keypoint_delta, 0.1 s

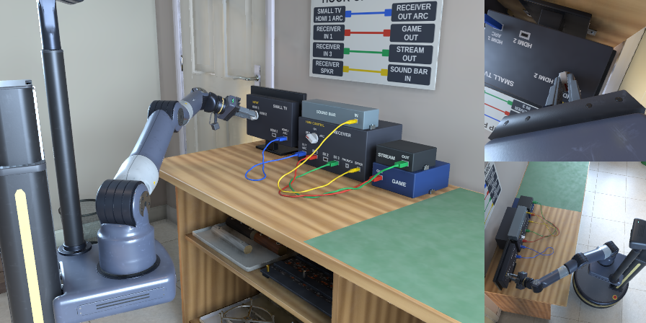R 29 341 1875, 88 35 32, -47 57 68, 13. Base. Camera 478, 0 27 96, 100 1 0

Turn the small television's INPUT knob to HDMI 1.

R503497495487517518498497503 B500500500
